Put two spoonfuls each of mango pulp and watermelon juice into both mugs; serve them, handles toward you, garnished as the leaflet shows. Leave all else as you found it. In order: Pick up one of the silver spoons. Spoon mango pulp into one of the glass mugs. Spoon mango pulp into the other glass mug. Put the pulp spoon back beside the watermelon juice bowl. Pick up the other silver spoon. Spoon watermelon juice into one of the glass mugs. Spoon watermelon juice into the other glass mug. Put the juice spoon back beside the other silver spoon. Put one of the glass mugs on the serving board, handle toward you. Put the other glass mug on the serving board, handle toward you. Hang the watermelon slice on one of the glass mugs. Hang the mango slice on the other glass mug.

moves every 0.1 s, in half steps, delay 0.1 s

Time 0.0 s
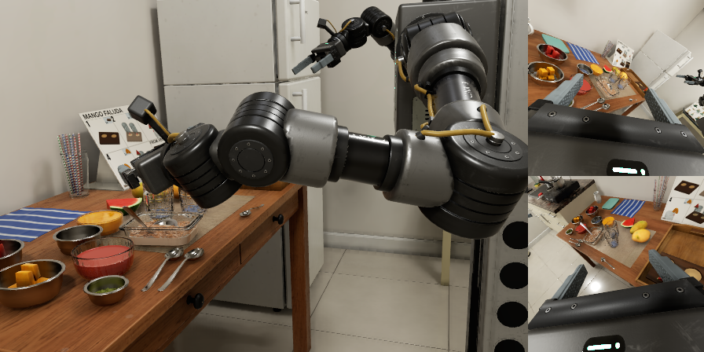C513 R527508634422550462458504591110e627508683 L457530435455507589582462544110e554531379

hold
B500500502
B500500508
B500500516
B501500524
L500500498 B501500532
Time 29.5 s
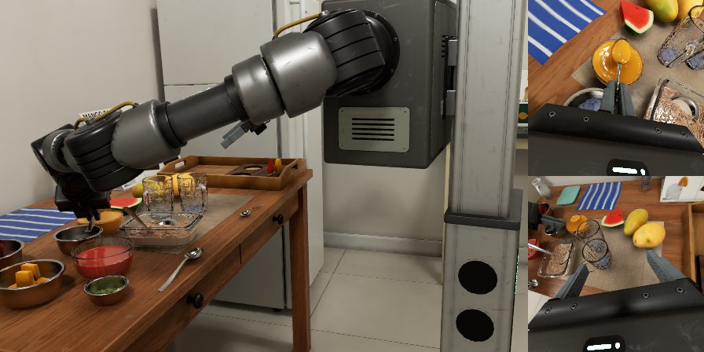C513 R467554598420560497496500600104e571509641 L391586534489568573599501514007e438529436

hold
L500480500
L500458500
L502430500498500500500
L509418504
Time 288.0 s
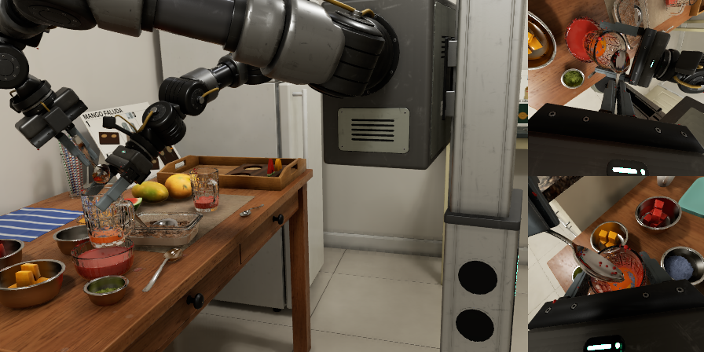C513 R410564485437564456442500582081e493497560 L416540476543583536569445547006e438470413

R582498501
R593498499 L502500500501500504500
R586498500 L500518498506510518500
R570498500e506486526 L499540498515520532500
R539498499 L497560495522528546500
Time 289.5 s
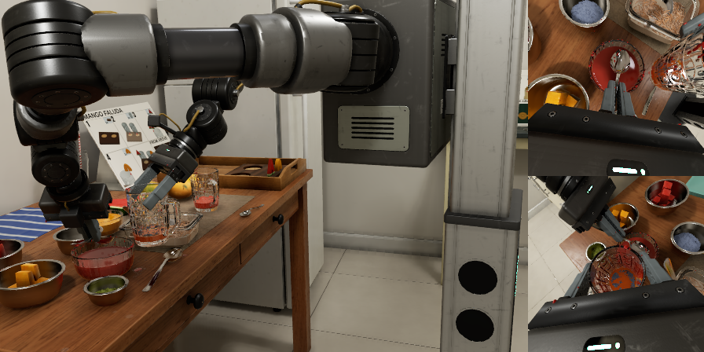C513 R433564485437564456442500582081e495494571 L412580477500584554600500501006e442495390

L501530506
L501524506
L501520506498500500500
L501512504
hold
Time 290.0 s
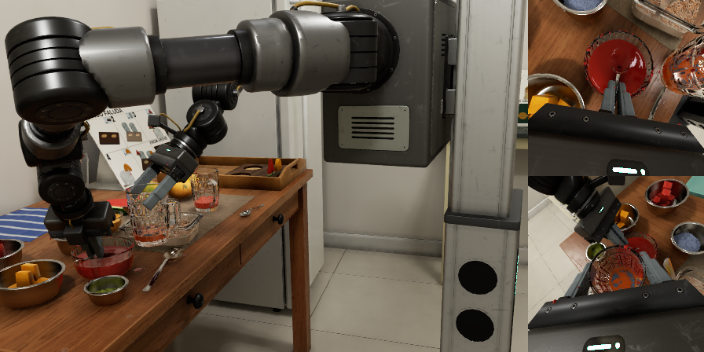C513 R433564485437564456442500582081e495494571 L412588478499585552600500501006e440499394

hold
L502496499508500500500
L503476497548500499500
L502450490582500499500
L500416482567498501500
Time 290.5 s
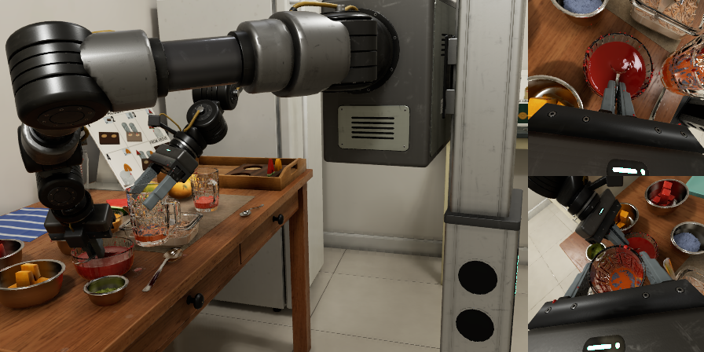C513 R433564485437564456442500582081e495494571 L412588479500583556600500501006e442501390

L503394486530500503500e534476444
L509386498501500502500
L515398499494500501500
L514412493494500499500
L512424484496502499500
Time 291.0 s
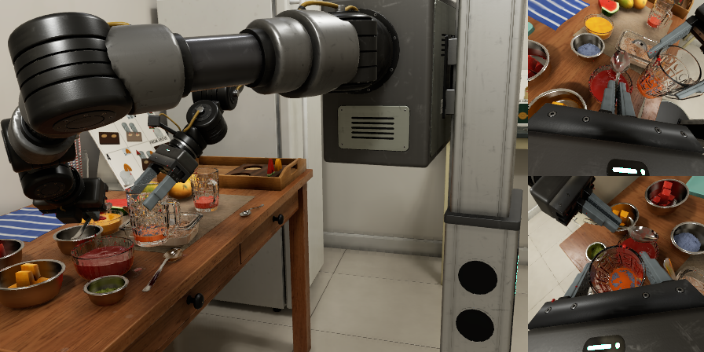C513 R433564485437564456442500582081e495494571 L413565476499560580600500501006e452498374

L512438482
L511454488
L507472496
L504488499
hold
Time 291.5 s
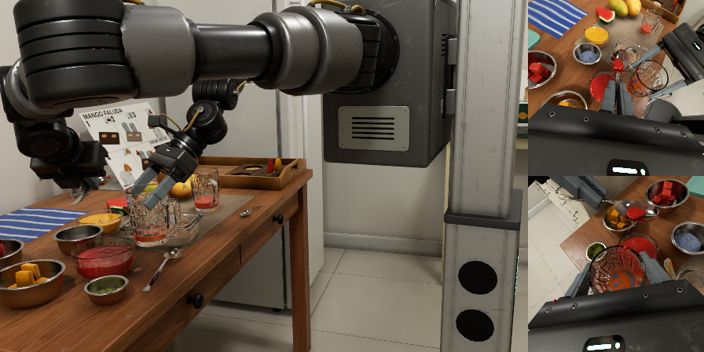C513 R433564485437564456442500582081e495494571 L416551473499562579600500501006e456494370

hold
hold
hold
hold
hold
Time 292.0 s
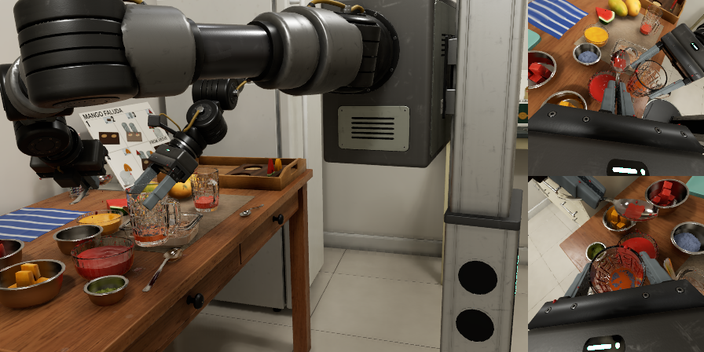C513 R433564485437564456442500582081e495494571 L416551473500562579600500500006e456494369

hold
hold
hold
hold
hold
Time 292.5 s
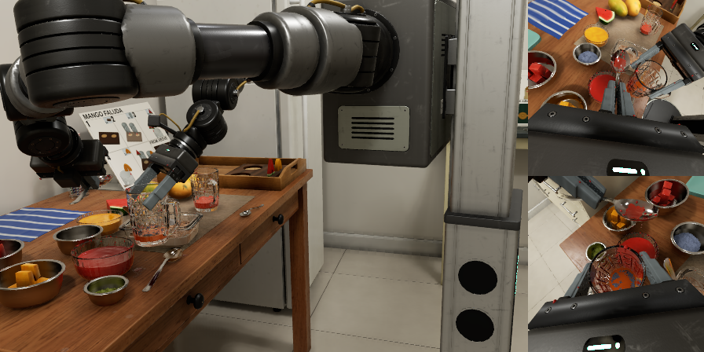C513 R433564485437564456442500582081e495494571 L416551473500562579600500500006e456494369

hold
hold
hold
hold
hold
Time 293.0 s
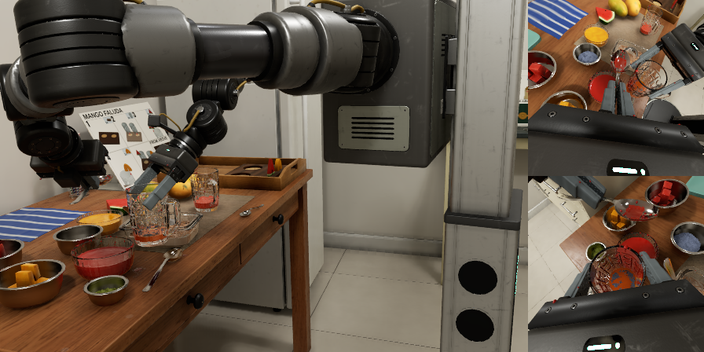C513 R433564485437564456442500582081e495494571 L416551473500562579600500500006e456494369

hold
hold
hold
hold
hold
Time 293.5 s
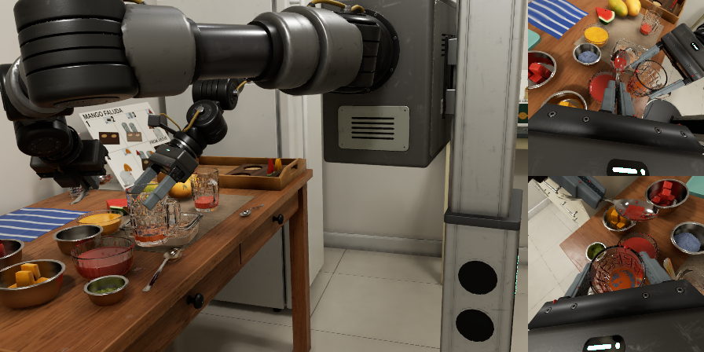C513 R433564485437564456442500582081e495494571 L416551473500562579600500500006e456494369

R485498501
R465498500
R445498499
R434496499
R430496500
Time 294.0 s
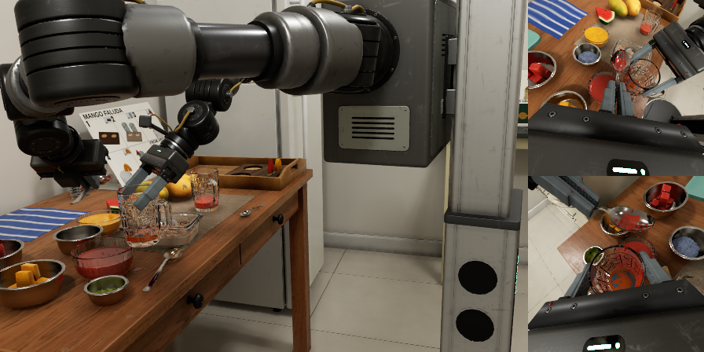C513 R427564485437564456442500582081e494495569 L416551473500562579600500501006e456494369

R432496501 L502498500499498498500
R444496501500500500500 L504492501490494489500
R459496501 L504486501482492479500
R477496503 L505482503476490470500
L505482505473488467500
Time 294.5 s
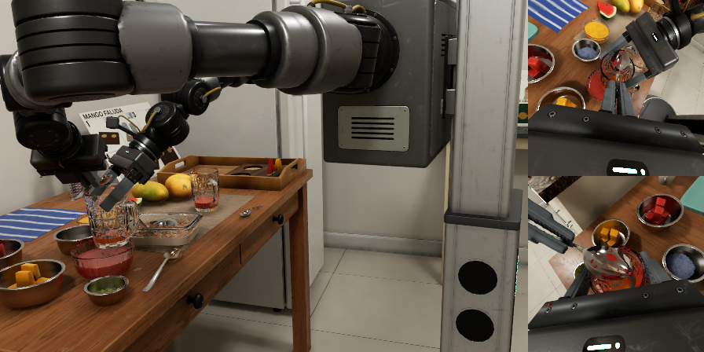C513 R412564484438565456442500581081e493497561 L416550473502566575600493504006e454492371

L505482505471488467500e467456552
L503482505473488467500
L501482504473488467500
L503482505473488467500
L501482506471488467500
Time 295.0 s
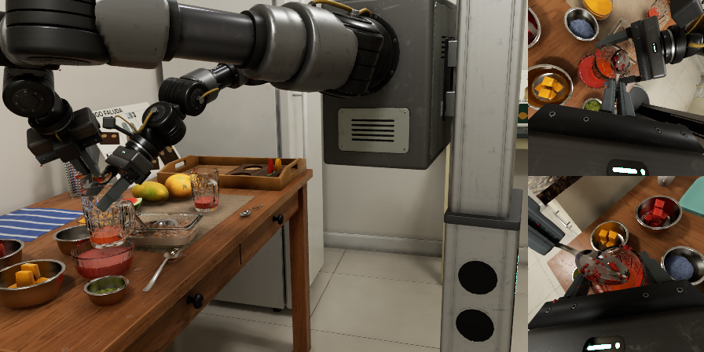C513 R411564485438564456442500582081e493498560 L417545474516579560593468519006e447483383

L501484506473488467500
L500482508472488469500
L500484508472488469500
L498486508474488469500
L498488508478490472500e485468583
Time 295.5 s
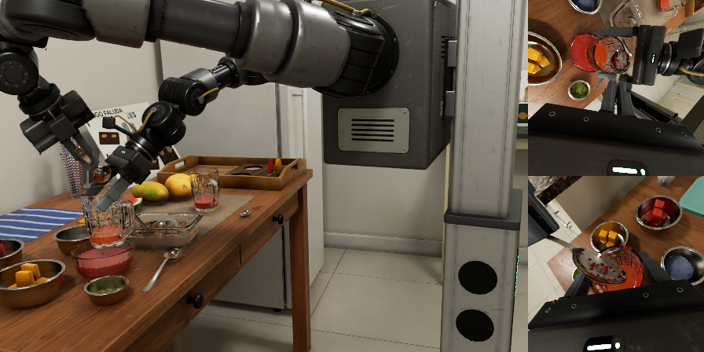C513 R410564485438564456442500582081e493498560 L416541475533584543578450538006e440475401

L499492504485494484500
L500496502493498494500
hold
hold
hold
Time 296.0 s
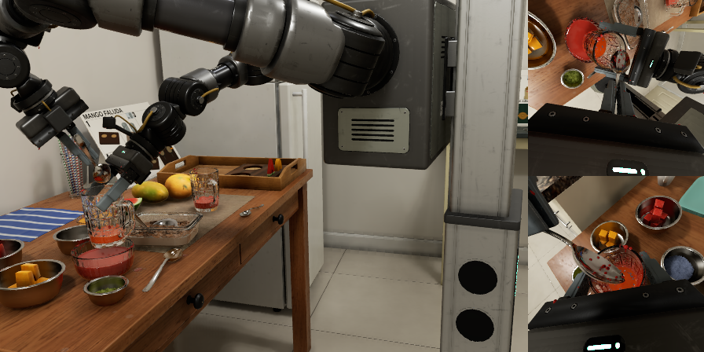C513 R411564485438564456442500582081e493498560 L416540476542583536569445547006e438470413

hold
hold
hold
hold
hold
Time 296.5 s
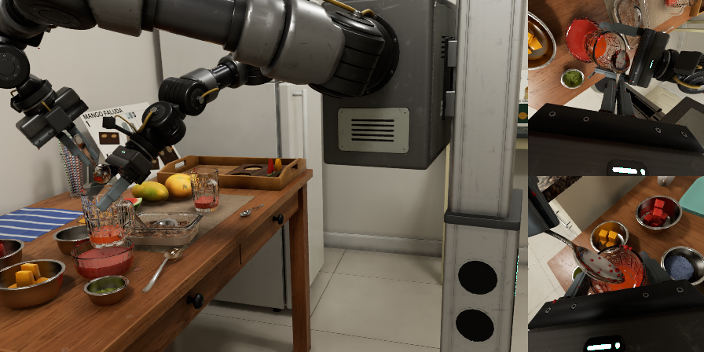C513 R410564485438564456442500582081e493498560 L416540476542583536569445547006e438470413

hold
hold
hold
R529498501
R558498499
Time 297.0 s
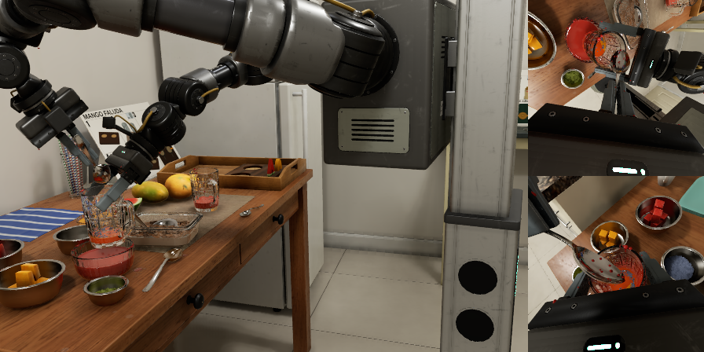C513 R410564485438564456442500582081e493498560 L416540476542583536569445547006e438470413

R584498501e508480545
R592496501 L502500500501502502500
R586498500 L500518498507510516500
R568498499 L499540496515518532500
R539500499 L495560495522526548500
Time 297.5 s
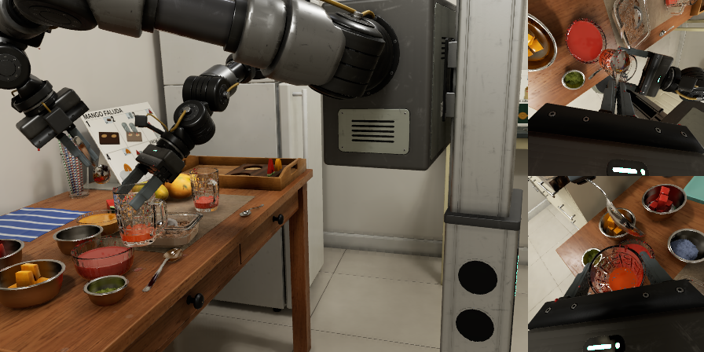C513 R428564485437564456442500582081e495494570 L416541476540584536572447544006e438471411

R517498498 L493566494526532555500
L493570496528534558500
L492574500528532558500
L489586502525530553500e517550446
L489596502520526546500e511556463
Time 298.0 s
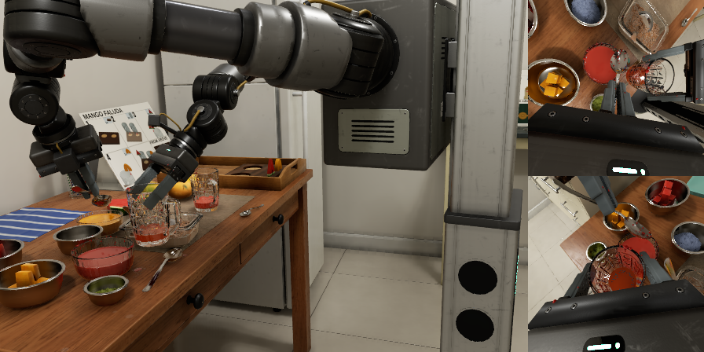C513 R433564485438564456442500582081e495494572 L414558475512588547597479514006e442482393

L491598504512516527500e499556485
L492590506506506512500e492550508
L496574507
L498556508498500501500
L501538506
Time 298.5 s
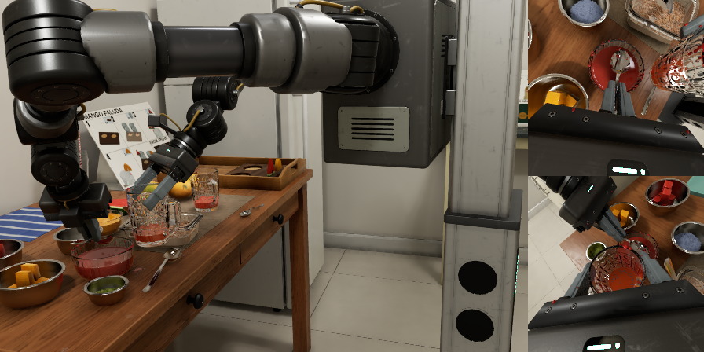C513 R433564485438564456442500582081e495494571 L412580477500584554600499501006e442494391

L503530507
L503524507498500500500
L501520506
L501512504
hold
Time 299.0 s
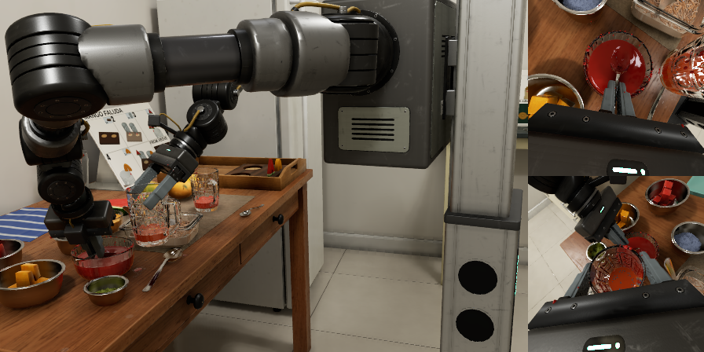C513 R433564485438564456442500582081e495494571 L412588478500585552600499501006e440498394

L502500500500500502500
L502496499508500502500
L503476497548500499500
L500450490582500499500
L500416482567498501500
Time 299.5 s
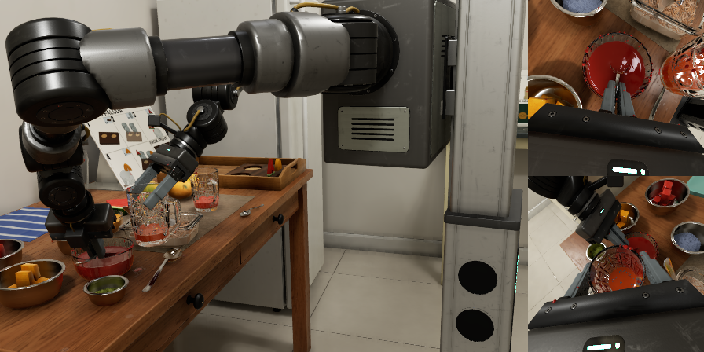C513 R433564485438564456442500582081e495494571 L412587479500580561600499500006e442500390

L503394486
L509386498501500502500
L513398499492502500500e514450475
L514410493e515452479
L512424484496500499500e518466477
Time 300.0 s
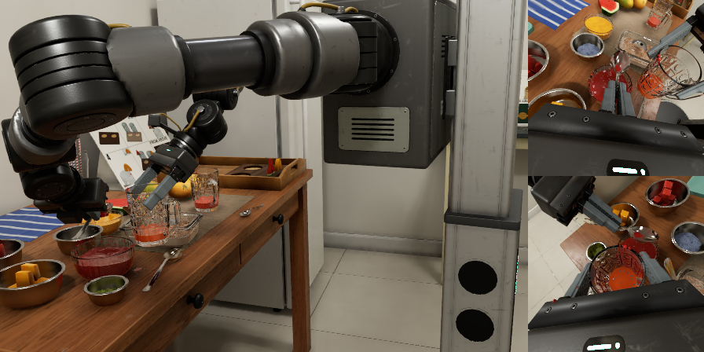C513 R433564485438564456442500582081e495494572 L413564476499560580600500501006e452498374

L512440482
L511454486
R501498502 L507472496
hold
hold
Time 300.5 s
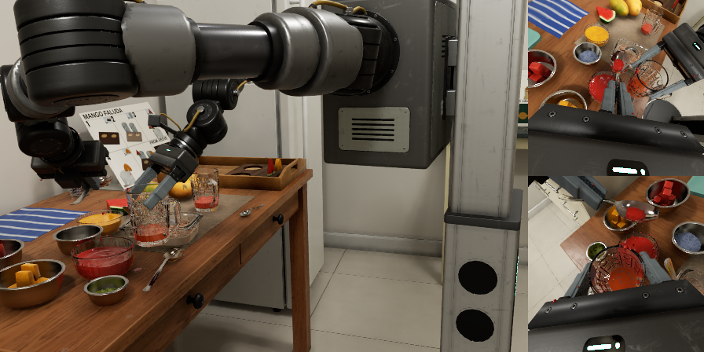C513 R433564485438564456442500582081e495494571 L416551473499562579600500501006e456493369

hold
hold
L502498500
hold
hold
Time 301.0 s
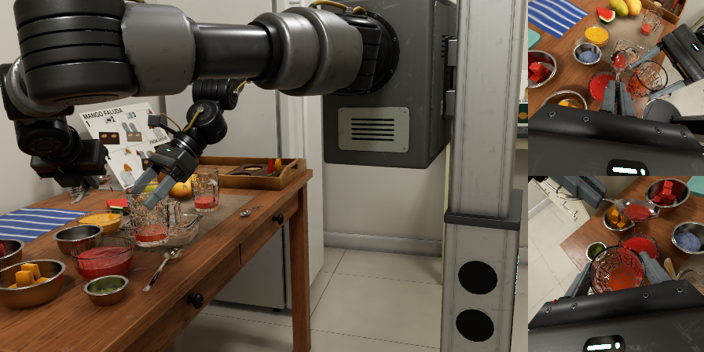C513 R433564485438564456442500582081e495494571 L416551473499562579600500501006e456493370

hold
hold
hold
hold
hold
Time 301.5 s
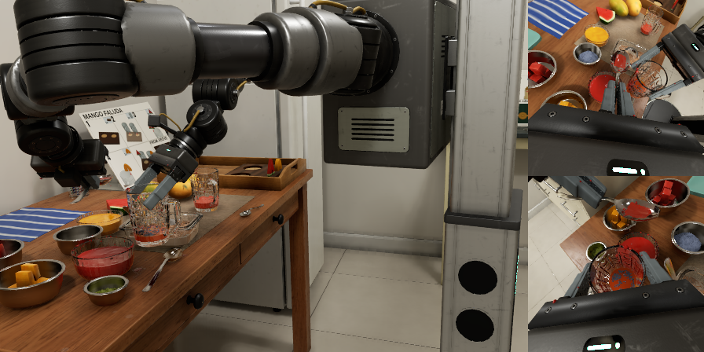C513 R433564485438564456442500582081e495494571 L416551473499562579600500501006e456493370

hold
hold
hold
hold
hold
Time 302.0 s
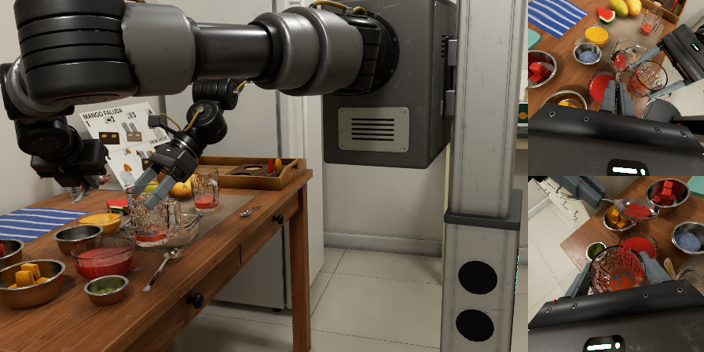C513 R433564485438564456442500582081e495494571 L416551473499562579600500501006e456493370

hold
hold
hold
hold
hold
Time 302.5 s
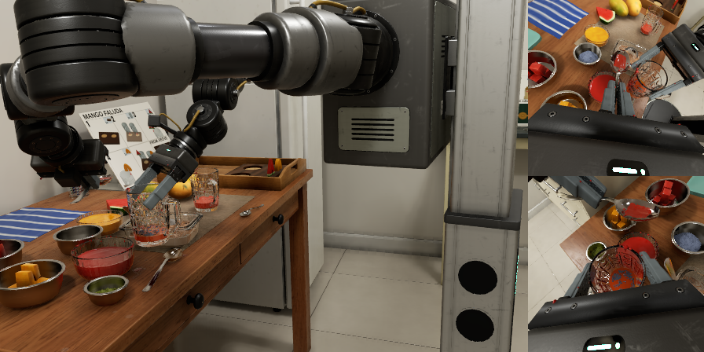C513 R433564485438564456442500582081e495494571 L416551473499562579600500501006e456493370

hold
hold
hold
hold
hold
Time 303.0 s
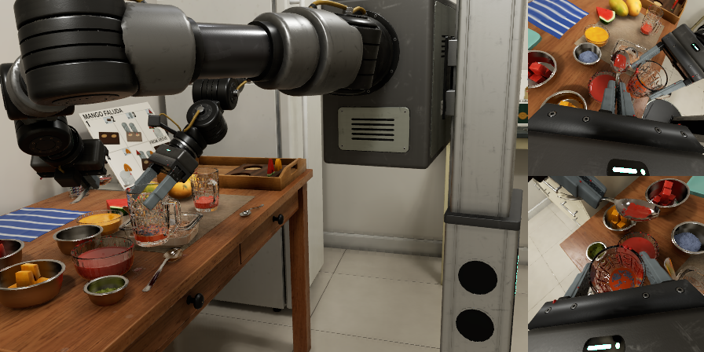C513 R433564485438564456442500582081e495494571 L416551473499562579600500501006e456493370

R484498500
R465498500
R445498499
R434496499
R428496502
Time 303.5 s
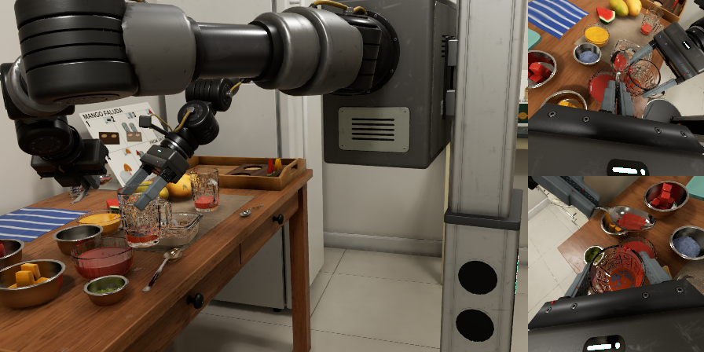C513 R427564485438565456442500581081e494495569 L416551473499562579600500501006e456493370

R432496501 L502498500499500498500
R444496501 L504492501491496488500
R459496501 L504486501483492477500
R477496503 L504484501476488472500
L505484503472488469500
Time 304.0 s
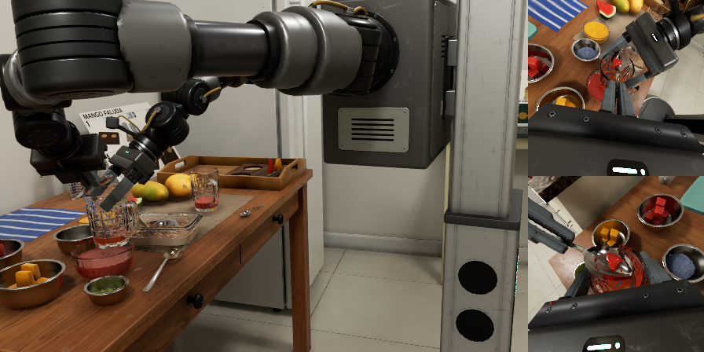C513 R412564484438565456442500581081e493497561 L416550473501565576600495503006e454491372

L505482505473488467500
L505480505473488467500
L503482505473488467500e469456561
L501482504473488467500
L501482506473488467500
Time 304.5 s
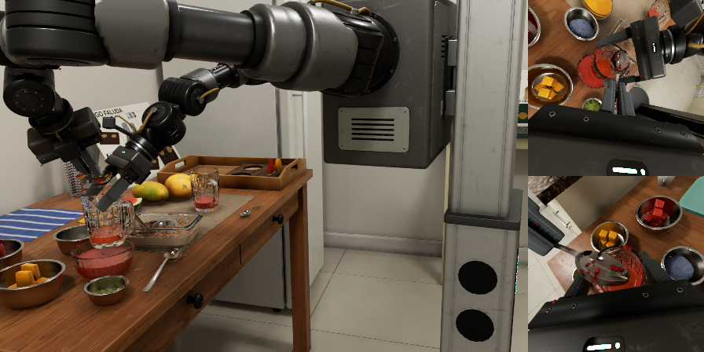C513 R410564485438564456442500582081e493498560 L417545474516579559593468519006e447483383

L501482506473488467500
L499484506471488467500
L499486506472488469500
L498486508474490471500
L498488508477492474500
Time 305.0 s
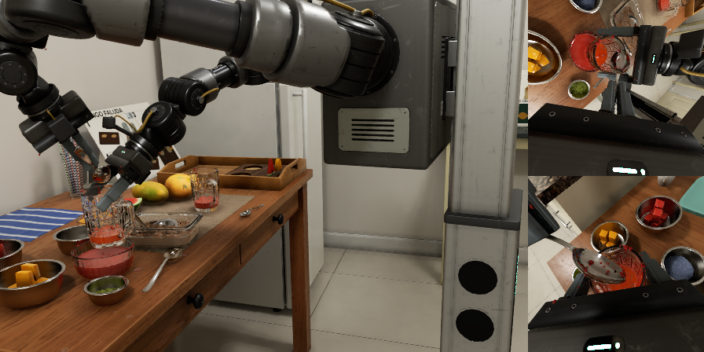C513 R410564485438564456442500582081e493498560 L416541475534584543577449538006e440474401

L499492506486494482500
hold
hold
hold
hold
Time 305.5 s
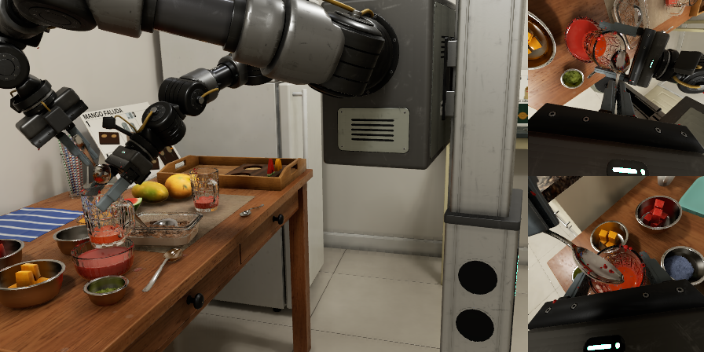C513 R410564485438564456442500582081e493498560 L416540476543583536569445547006e438471413

hold
hold
hold
hold
hold
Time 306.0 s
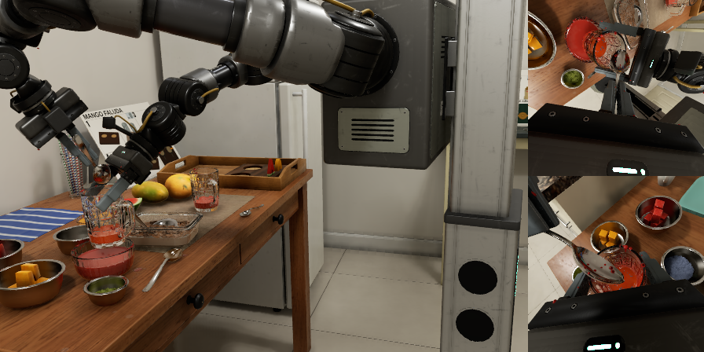C513 R410564485438564456442500582081e493498560 L416540476542583536569445547006e438471413

hold
hold
R529498501
R556498499
R584496501
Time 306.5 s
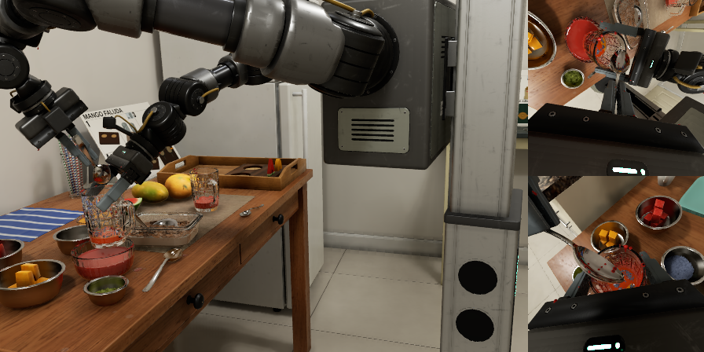C513 R412564485438564456442500582081e493498561 L416540476542583536569445547006e438471413

R592496501e508480543 L502500500501502502500
R586498500 L500518498507510516500
R570500498 L499540498515520534500
R539498499500500500500 L495558495522526548500
R517498498 L493566494526530555500
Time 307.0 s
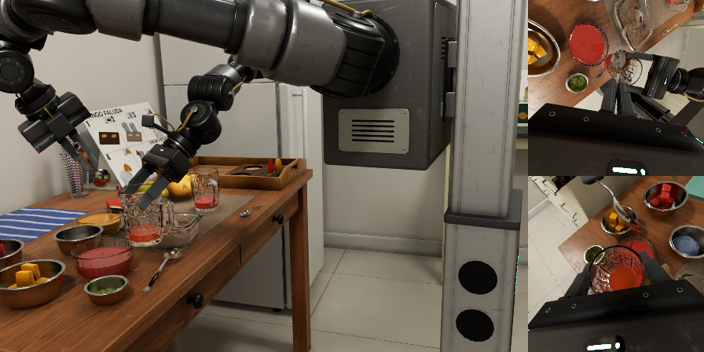C513 R431564485437564456442500582081e495494571 L416544476536586536577451540006e438473408

L493570496528534558500
L492574500528534558500
L489584502525530553500e517552444
L489596504521524544500
L491598504514516528500
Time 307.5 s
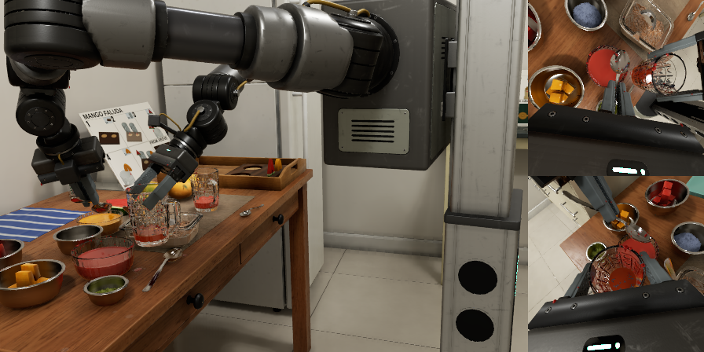C513 R433564485437564456442500582081e495494571 L413562475507587549599487508006e443485390

L494592507
L496574507501502504500
L500556508498500501500
L500538508
L502530509498500501500
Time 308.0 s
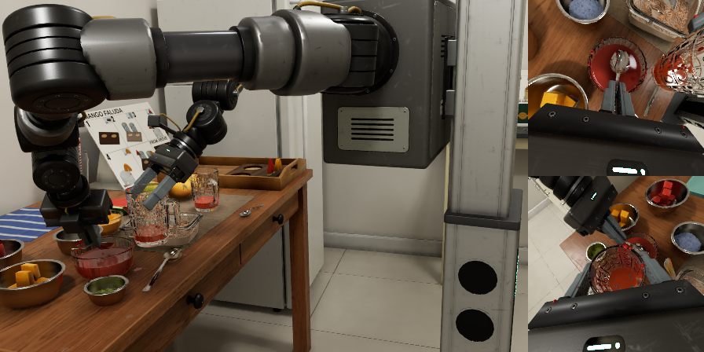C513 R433564485437564456442500582081e495494571 L412581477500584554600500501006e441496391

L501524506498500501500
L501520504
L501512504
R502498500 L501504502
hold
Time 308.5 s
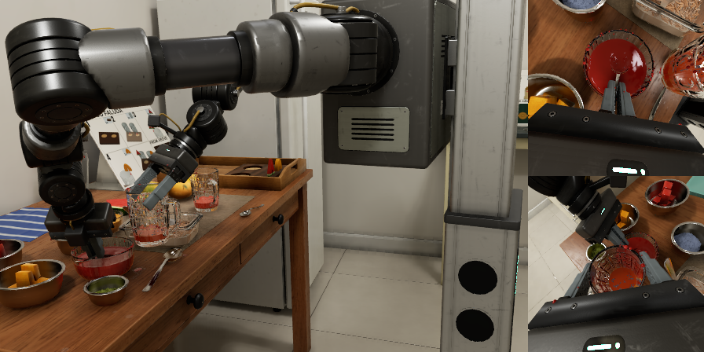C513 R433564485437564456442500582081e495494571 L412589478500585552600500501006e440499394

L502496499506500499500
L503476497548500499500
L502450490582500499500
L501416480567498501500
L501394486e534476444
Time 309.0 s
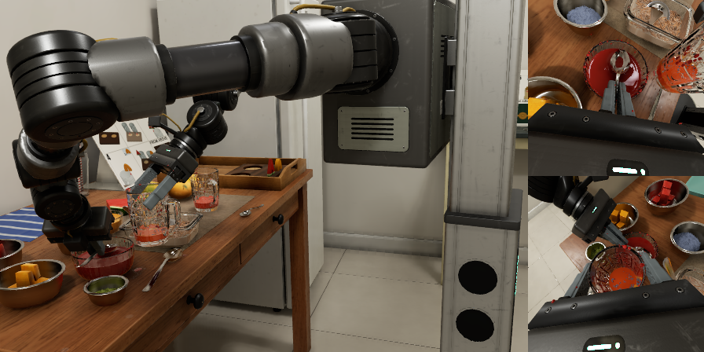C513 R433564485437564456442500582081e495494571 L412585478500569573600499501006e446504383

L508386500502500500500
L515400499492502500500
L514412491
L512424482496500499500
L512440482
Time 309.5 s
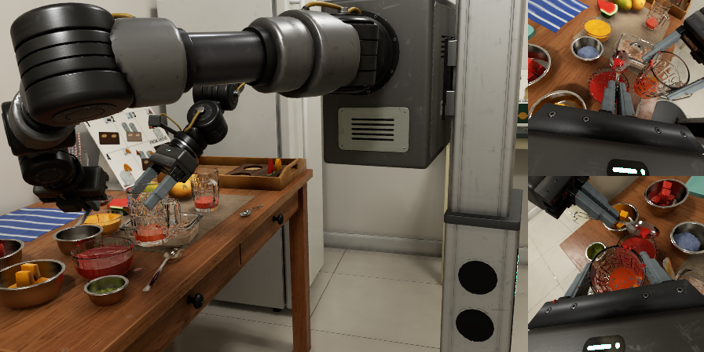C513 R433564485437564456442500582081e495494571 L414560476499561579600500501006e453496373

L511454488
L507472496
L504488499
hold
hold
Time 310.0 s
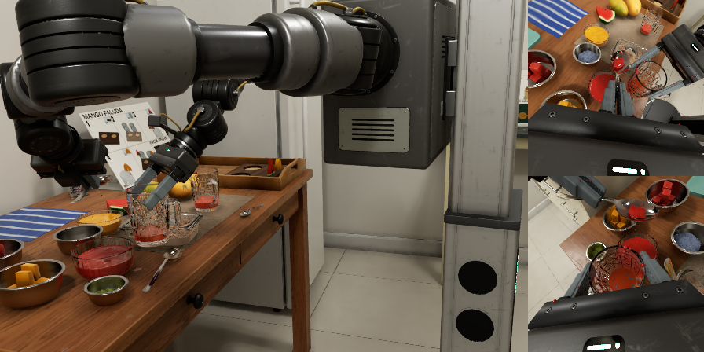C513 R433564485437564456442500582081e495494571 L416550473500562579600499501006e456493369

hold
hold
hold
hold
hold
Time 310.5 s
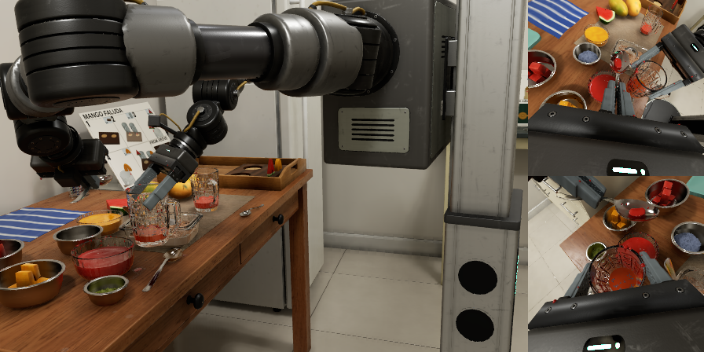C513 R433564485437564456442500582081e495494571 L416551473500562579600499501006e456494369

hold
hold
hold
hold
hold
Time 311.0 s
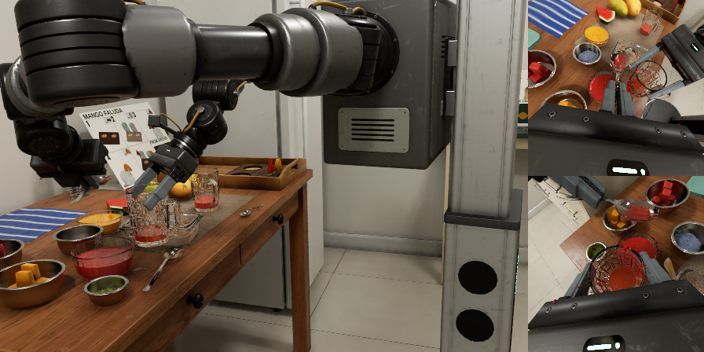C513 R433564485437564456442500582081e495494571 L416551473500562579600499501006e456494369

hold
hold
R484498500
R465498500
R444496501
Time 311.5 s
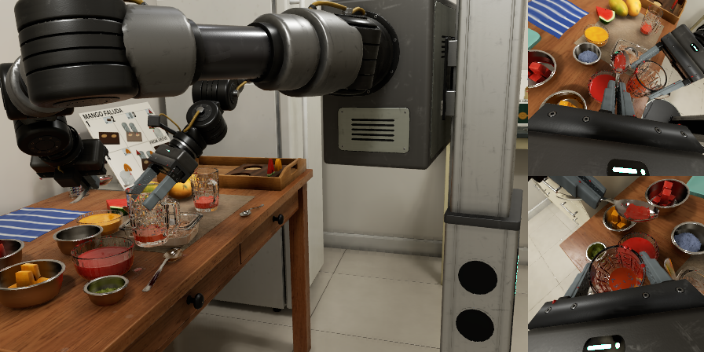C513 R432564485437564456442500582081e495494571 L416551473500562579600499501006e456494369

R434496501
R430496502
R432496501 L502498500498500500500
R444496501 L502492500490496489500
R459496501 L504486501483492477500
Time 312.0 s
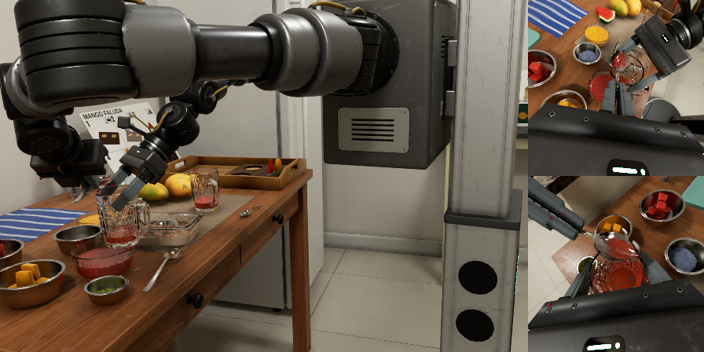C513 R416564485438564456442500582081e493497564 L416551473500562578600499501006e456493369

R479496501 L503482503476488470500
R493496503 L507482506474488469500
L505482505472488469500
L505482503473488467500e469458554
L501482504473488467500
